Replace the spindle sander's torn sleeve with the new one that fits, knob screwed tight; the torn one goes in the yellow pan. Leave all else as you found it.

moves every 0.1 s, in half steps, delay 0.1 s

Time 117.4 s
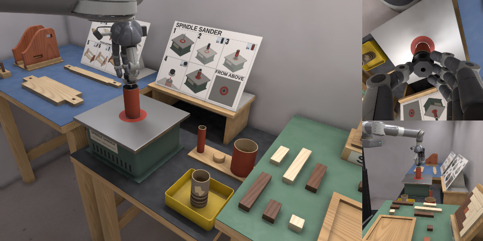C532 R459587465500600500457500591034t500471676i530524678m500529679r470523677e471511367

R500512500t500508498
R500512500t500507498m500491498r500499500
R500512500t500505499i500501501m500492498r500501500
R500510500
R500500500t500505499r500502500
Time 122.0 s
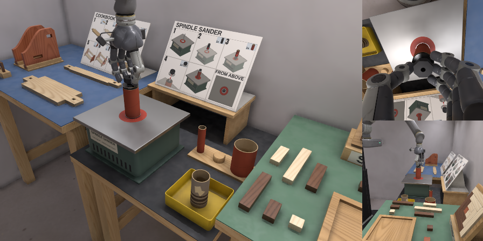C532 R459590465500600500436499577035t500471676i530524678m500529679r470523677e435448403

Rt500504499m500495499
Rt500501500m500498500e506504497
R498500500500496500500t500499500i500501500m500501500r500501500
R498500502500492500500t500498500i500503500m500502500r500503500e513506491
R498502502500482500500t500497500i500504500m500504500r500504500e522512484
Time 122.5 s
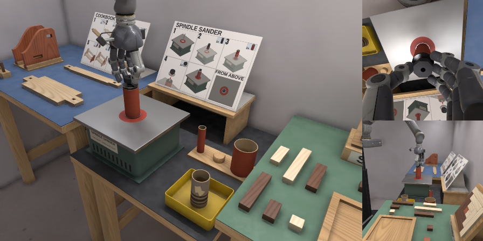C532 R459590465500600500434500575037t500470676i530524678m500530679r470523677e436448402

R498502502500448500500t500496500i500505500m500505500r500505500e548526463
R500500500500416500500t500493499i500508500m500505499r500508500e561536450
R504498500500402500500t500494499m500502499r500507500
R502500502500398500500r500506500
R498500502500398500500t500499500e537532470
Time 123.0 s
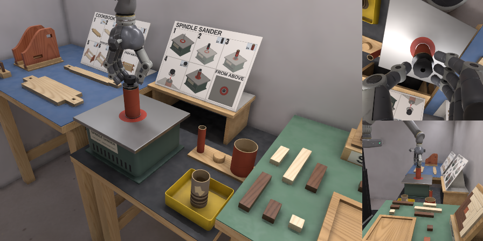C532 R459590465500600500402500519049t500463676i530533678m500535678r470532678e447455393

R500500500502398500500t500501500
R502500498502400500500
R500500500500400500500
R498500502500400500500e533542471
R498502502500400500500
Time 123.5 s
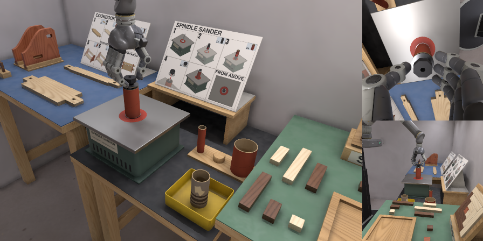C532 R459590465500600500429500429049t500463676i530534678m500535678r470535678e456464385

R500502498500406500500
R500500500500412500500
R498500502500412500500
R500500500500406500500
R500500498500400500500
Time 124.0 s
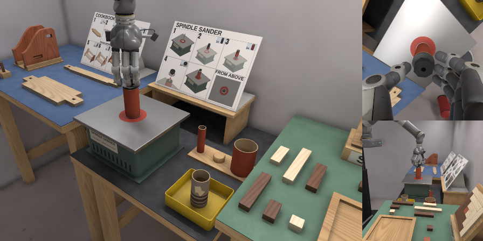C532 R458590466500600500511500401049t500463676i530534678m500535678r470535678e462474379

R500500498500398500500
R498502500500398502500e518548482
R498502500500400502500
R500500500502400500500e516550482
R500500500502398500500
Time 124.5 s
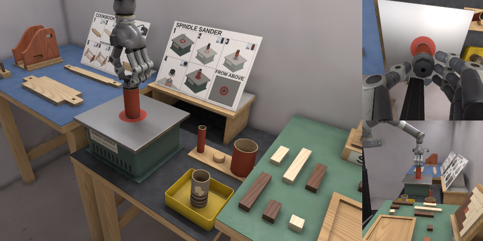C532 R458590465500600500588500453049t500463676i530534678m500535678r470535678e467485374

R498500500500400500500e512552483
R498500500500398500500
R500502500500398500500e507548487
R500500500500400500500
R500500498500400500500e505548492
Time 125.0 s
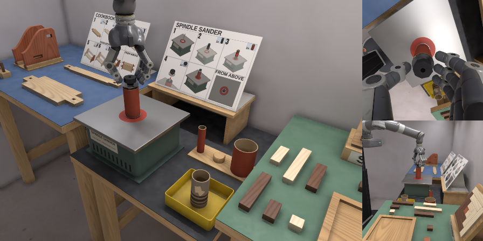C532 R458590465500600500588500547049t500463676i530534678m500535678r470535678e470499370

R500500500500398500500
R500502500500398500500e501546494
R500502500500400498500
R500500500500426498500e498536500
R500498500500468500500
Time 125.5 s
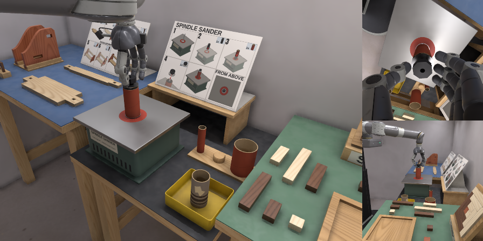C532 R459590465500600500514500599049t500463676i530534678m500535678r470535678e471512367

hold
hold
Rm500499500
Rt500509500i500496500m500495500r500492500
Rt500510500r500490500
R500500498t500504500m500495500r500496500
